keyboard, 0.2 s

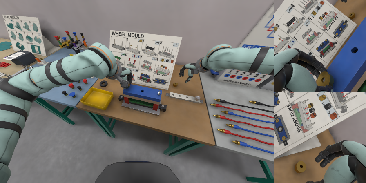R 269 354 396, 0 100 -2, -19 1 98, 39, tips 13 15 104, 20 66 105, 5 65 104. L -51 312 303, 0 100 2, -43 1 -90, 22, tips 13 -22 104, 20 -57 105, 5 -56 105. Base. Head 1 39. Camera 1302, 0 77 64, 100 0 0

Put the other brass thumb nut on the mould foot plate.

R> a11 f25 w23 q2 z2 middle 0 0 1 L> x15
